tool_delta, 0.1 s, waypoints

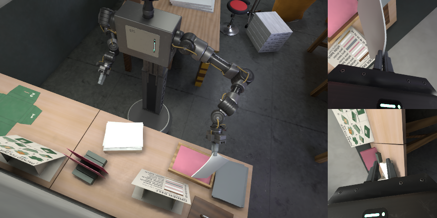R -389 1179 927, -30 50 -81, 18 87 47, 22. L 364 1009 338, 1 65 -76, 40 -70 -59, 4. Base. Camera 1386, 7 85 52, 100 -8 0

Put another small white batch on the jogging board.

R499500501500501501500 L506464516499499500496 B501500501
